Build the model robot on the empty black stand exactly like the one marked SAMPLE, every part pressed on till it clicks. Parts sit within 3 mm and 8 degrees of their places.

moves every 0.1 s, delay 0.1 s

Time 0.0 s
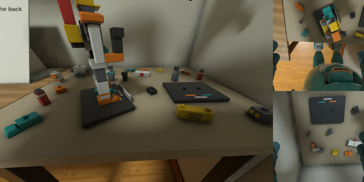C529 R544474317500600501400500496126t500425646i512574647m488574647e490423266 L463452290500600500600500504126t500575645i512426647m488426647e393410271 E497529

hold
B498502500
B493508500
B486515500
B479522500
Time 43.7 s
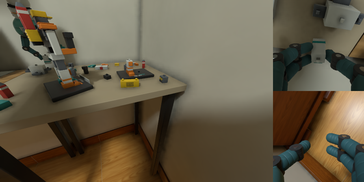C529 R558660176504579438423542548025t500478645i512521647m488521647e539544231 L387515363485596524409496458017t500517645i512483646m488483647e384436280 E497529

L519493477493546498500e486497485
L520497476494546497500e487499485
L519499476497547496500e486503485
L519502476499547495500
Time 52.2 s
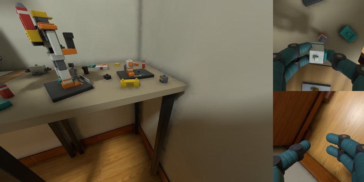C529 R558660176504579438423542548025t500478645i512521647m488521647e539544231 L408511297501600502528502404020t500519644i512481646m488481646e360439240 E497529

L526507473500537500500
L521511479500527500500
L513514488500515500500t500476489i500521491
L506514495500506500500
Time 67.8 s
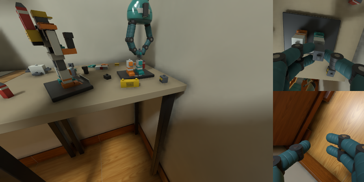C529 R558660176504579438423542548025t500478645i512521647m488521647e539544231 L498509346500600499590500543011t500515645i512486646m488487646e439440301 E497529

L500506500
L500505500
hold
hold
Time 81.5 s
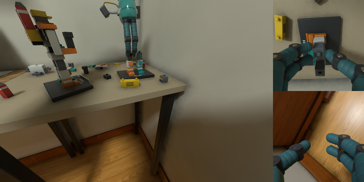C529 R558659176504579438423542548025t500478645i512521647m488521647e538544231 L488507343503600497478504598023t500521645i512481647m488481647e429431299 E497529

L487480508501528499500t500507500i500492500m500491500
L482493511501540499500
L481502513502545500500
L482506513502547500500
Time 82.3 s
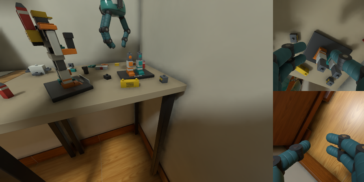C529 R558660176504579438423542548025t500478645i512521647m488521647e539544231 L473503352502600497583500556040t500529645i512472647m488471647e421438299 E497529

L483508512502547500500
L482509512501547500500
L482509512501547500500
L482508512501547500500
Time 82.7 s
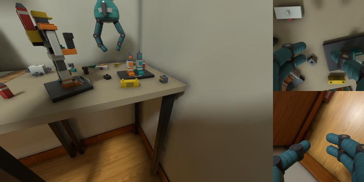C529 R558660176504579438423542548025t500478645i512521647m488521647e539544231 L466507358501600498599498488040t500529645i512472647m488471647e419443300 E497529

L482508512501547500500
L482508512501547500500
L483508512501546500500
L483508511501544501500
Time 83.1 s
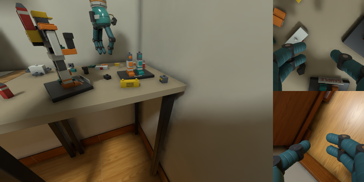C529 R558660176504579438423542548025t500478645i512521647m488521647e539544231 L459510363501600499574498433040t500529645i512472647m488471647e418447301 E497529

L485507510501538501500
L486507510501530500500
L487506509500520500500
L489505507500511500500
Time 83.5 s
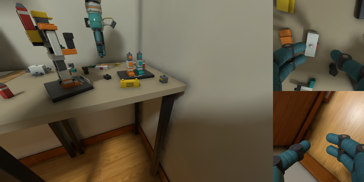C529 R558660176504579438423542548025t500478645i512521647m488521647e539544231 L451514368500600500522500402040t500529645i512472647m488471647e418452301 E497529

L494503504
hold
L500500500
hold
hold
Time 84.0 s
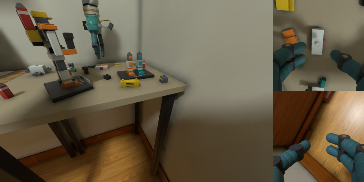C529 R558660176504579438423542548025t500478645i512521647m488521647e539544231 L449515369500600500516500401040t500529645i512472647m488471647e418452301 E497529

hold
L500510500
L500521500500501500500
L500527500
L500525501
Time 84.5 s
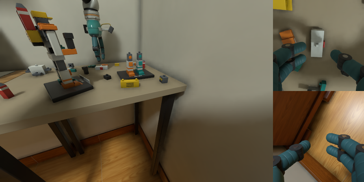C529 R558660176504579438423542548025t500478645i512521647m488521647e539544231 L449521369500600499515499401040t500529645i512472647m488471647e418456302 E497529

L500520501
L500513500
L500507500
hold
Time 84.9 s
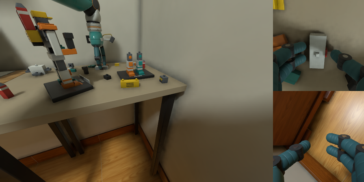C529 R558660176504579438423542548025t500478645i512521647m488521647e539544231 L449528369500600499515499401040t500529645i512472647m488471647e419460302 E497529

hold
Lt500496501i500505500m500505500
Lt500490501m500506500
Lt500495500i500505500
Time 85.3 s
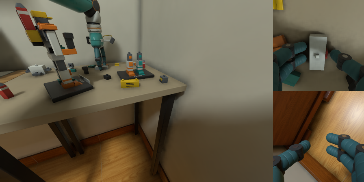C529 R558660176504579438423542548025t500478645i512521647m488521647e539544231 L449529369500600500515500401033t500525646i512475647m488474647e419460302 E497529

Lt500494500i500505500m500506500
Lt500498500i500505500m500506500
Lt500498499i500501499m500501499
Lt500488495i500508497m500508497
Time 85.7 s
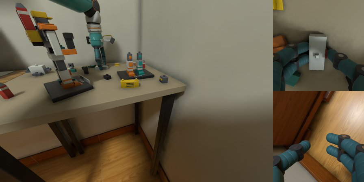C529 R558660176504579438423542548025t500478645i512521647m488521647e539544231 L449529369500600500515500401027t500522646i512478647m488478647e419460302 E497529

Lt500479491i500514495m500514495
Lt500477490i500517494m500518494
Lt500476489i500519493m500520493
hold
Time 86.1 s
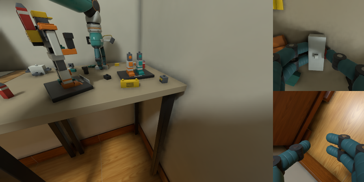C529 R558660176504579438423542548025t500478645i512521647m488521647e539544231 L449529369500600500515500401024t500519645i512478646m488478647e419460302 E497529

hold
L500492499
L502482498e498485499
L509471495500498500500e499479499
L519465490500497500500
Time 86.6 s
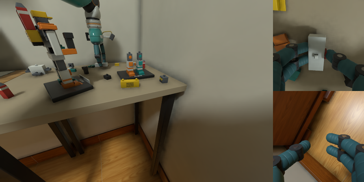C529 R558660176504579438423542548025t500478645i512521647m488521647e539544231 L450521368500600500516500401024t500519645i512478646m488478647e418454302 E497529

L532466483500496500500
L542469476500494501500
L547474473501494501500
L550476472501494500500
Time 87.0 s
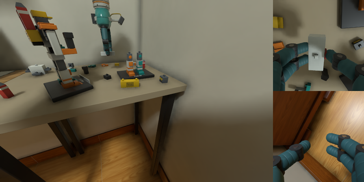C529 R558660176504579438423542548025t500478645i512521647m488521647e539544231 L467508359499600501523501403024t500519645i512478646m488478647e420445301 E497529

L549478473500494500500
L547480474500494500500
L541487476500495500500
L533494481500497500500
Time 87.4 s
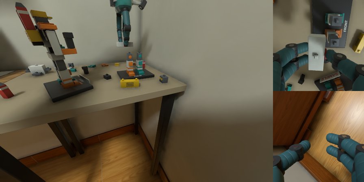C529 R558660176504579438423542548025t500478645i512521647m488521647e539544231 L487500347498600502532502405024t500519645i512478646m488478647e429439301 E497529

L521504488
L510511495
L502509499
L500503500
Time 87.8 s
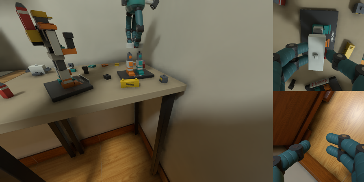C529 R558660176504579438423542548025t500478645i512521647m488521647e539544231 L493502344498600501533502406024t500519645i512478646m488478647e432440301 E497529

hold
L500500500
hold
L500503500500499500500
L500505500501499500500
L500506500
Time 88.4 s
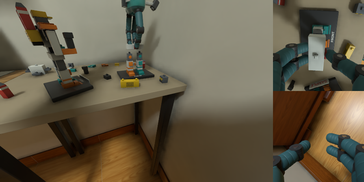C529 R558660176504579438423542548025t500478645i512521647m488521647e539544231 L493503344498600502534502406024t500519645i512478646m488478647e432441302 E497529

L500506500
L500507500
L499507499
L499509499e501501501
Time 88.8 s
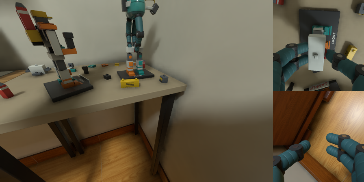C529 R558660176504579438423542548025t500478645i512521647m488521647e539544231 L493506344498600502534503406024t500519645i512478646m488478646e432442302 E497529

L499512500
L499513500
Lt500476489i500520493m500520493
L499507500t500475488i500521493m500521492
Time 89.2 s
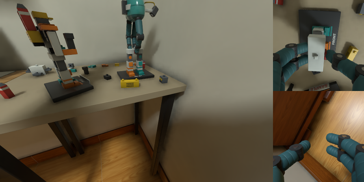C529 R558660176504579438423542548025t500478645i512521647m488521647e539544231 L493507344499600503534503406023t500519644i512478646m488478646e432442302 E497529

L500500500t500474488m500522492
L500500500t500474487i500522492
hold
hold
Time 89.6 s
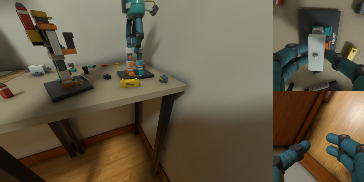C529 R558660176504579438423542548025t500478645i512521647m488521647e539544231 L493506344498600502534503406023t500519644i512478646m488478646e432441302 E497529

L500498500
L500496500
hold
L500498500
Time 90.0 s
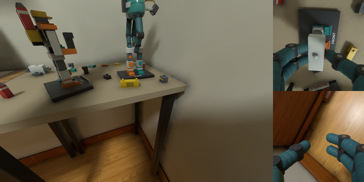C529 R558660176504579438423542548025t500478645i512521647m488521647e539544231 L493505344498600502534503406023t500519644i512478646m488478646e432441302 E497529

hold
hold
L500497500
L500495500
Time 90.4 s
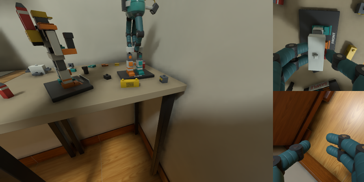C529 R558660176504579438423542548025t500478645i512521647m488521647e539544231 L493505344498600502534503406023t500519644i512478646m488478646e432441301 E497529

L500496500
hold
hold
L500501500501500500500
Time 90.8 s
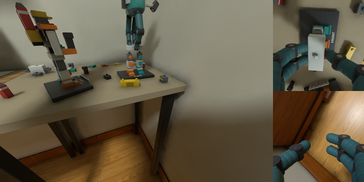C529 R558660176504579438423542548025t500478645i512521647m488521647e539544231 L493503344498600502534503406023t500519644i512478646m488478646e432440301 E497529

hold
L500503499501500500500
L500506500
L500507500
